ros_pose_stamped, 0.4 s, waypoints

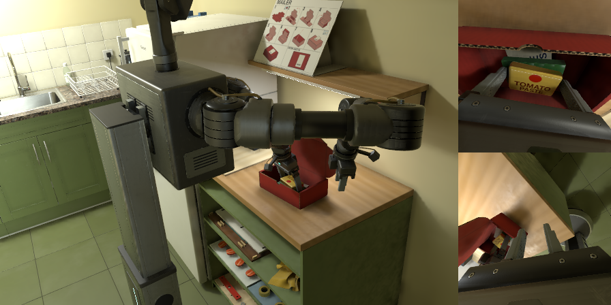R 500 -217 175, 13 24 -96, -54 -80 -27, 35. L 527 64 44, 25 -3 -97, 11 99 0, 104. Base. Camera -344 -984 843, 45 78 -43, 84 -53 -8
right_pose: {position: {x: 0.4999, y: -0.2171, z: 0.1747}, orientation: {x: -0.947, y: 0.289, z: -0.027, w: 0.137}}
right_gripper: {position: 0.0347}
left_pose: {position: {x: 0.5266, y: 0.0640, z: 0.0440}, orientation: {x: 0.053, y: 0.990, z: -0.007, w: 0.129}}
left_gripper: {position: 0.1045}
base: {forward: 0.0000, left: 0.0000, turn_left: 0.000}

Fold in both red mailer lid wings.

right_pose: {position: {x: 0.4998, y: -0.2170, z: 0.1748}, orientation: {x: -0.947, y: 0.289, z: -0.027, w: 0.137}}
left_pose: {position: {x: 0.5246, y: 0.0670, z: 0.0866}, orientation: {x: 0.136, y: 0.982, z: -0.002, w: 0.129}}
left_gripper: {position: 0.0834}
